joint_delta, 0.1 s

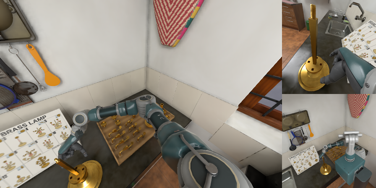R joints 70 26 -86 85 109 -57 -24, 465 90 145, -39 8 -92, 19 98 1, 58, tips 15 -3 124, 15 97 125, 6 43 74, -10 41 66, -22 40 59. Torso joints 861. Base. Head -40 38. Camera 121 -58 700, 60 -51 -62, -64 -77 0

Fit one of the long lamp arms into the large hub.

R501499502495501497497501t500499500i500500500m500500500r500500500l500500500 B500500500
